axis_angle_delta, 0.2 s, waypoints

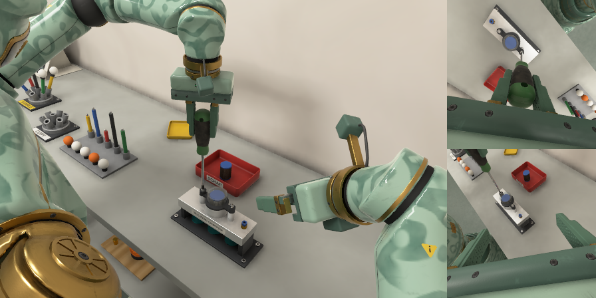R 431 -260 269, 25 71 -66, 94 -33 0, 110. L 430 -21 274, 1 -1 -100, -65 76 -1, 32. Base. Camera 80 -455 614, 57 60 -57, 75 -66 5

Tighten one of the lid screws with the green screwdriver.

right position: 0.0 0.0 0.0; gripper: 11.0
left position: 0.0 -0.1 -0.4; rotation: 0.03 0.02 -1.00 28.0; gripper: 2.2
